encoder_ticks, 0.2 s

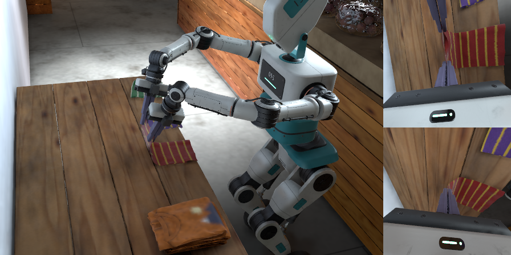R joints 105 16 -107 57 -67 62 -56, 665 -48 922, 30 32 -90, -95 -1 -32, 2. L joints 100 20 -96 60 -77 67 -53, 665 72 923, 30 -32 -90, -95 -1 -31, 3. Torso joints 261. Base. Camera 998 1445 1864, -29 -80 -53, -95 31 6
3245,2227,834,2700,1288,2753,1415,2,3189,2277,957,2730,1168,2812,1442,3,261,0,0,2048

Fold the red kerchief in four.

3281,2276,798,2831,1269,2695,1486,1,3200,2332,947,2853,1133,2781,1512,1,261,0,0,2048
